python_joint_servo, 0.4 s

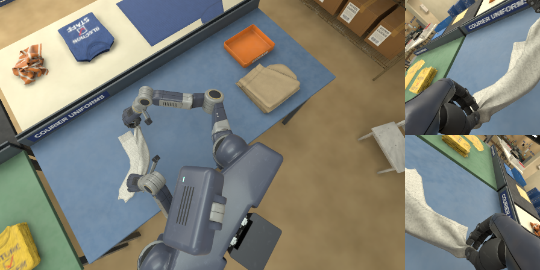R joints 42 72 -74 77 82 -67 -25, 582 -153 960, 2 -3 -100, 58 81 -1, 1, tips 16 43 122, 21 59 125, 4 59 125, -12 55 122, -28 57 109. L joints -66 24 24 121 -50 -115 32, 373 62 962, -1 2 -100, -92 -39 0, 0, tips 16 -44 122, 21 -59 125, 4 -57 124, -13 -54 121, -28 -57 109. Torso joints 581. Base. Camera 44 10 2016, 19 -27 -94, -83 -55 -1
right.servo_j([0.730, 1.264, -1.291, 1.350, 1.434, -1.167, -0.444])
right.gripper.move(0.001)
right.move_thumb(0.016, 0.043, 0.122)
right.move_index(0.021, 0.059, 0.125)
right.move_middle(0.004, 0.059, 0.125)
right.move_ring(-0.012, 0.055, 0.122)
right.move_little(-0.028, 0.057, 0.109)
left.servo_j([-1.156, 0.424, 0.423, 2.117, -0.865, -2.011, 0.552])
left.gripper.move(0.000)
left.move_thumb(0.016, -0.044, 0.122)
left.move_index(0.021, -0.059, 0.125)
left.move_middle(0.004, -0.057, 0.124)
left.move_ring(-0.013, -0.054, 0.121)
left.move_little(-0.028, -0.057, 0.109)
torso.move(0.581)
base.move(0.000, 0.000, 0.000)

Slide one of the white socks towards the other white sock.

right.gripper.move(0.000)
right.move_thumb(0.017, 0.055, 0.117)
right.move_index(0.020, 0.050, 0.122)
right.move_middle(0.005, 0.055, 0.123)
right.move_ring(-0.012, 0.056, 0.122)
left.move_thumb(0.017, -0.054, 0.117)
left.move_index(0.020, -0.050, 0.121)
left.move_middle(0.004, -0.054, 0.123)
